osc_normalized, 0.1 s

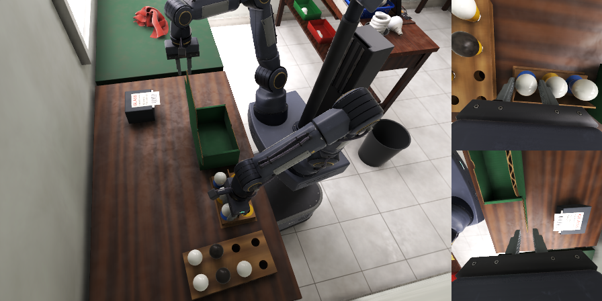R 434 -225 240, -1 0 -100, 99 -17 -1, 25. L 453 269 61, 20 -3 -98, -15 -99 0, 51. Camera 636 579 944, -25 -50 -83, -92 38 5

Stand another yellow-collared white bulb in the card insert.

[0.000, 0.000, 0.000, 0.000, 0.000, 0.000, 0.55, 0.000, 0.000, 0.000, 0.000, 0.000, 0.000, -0.07]
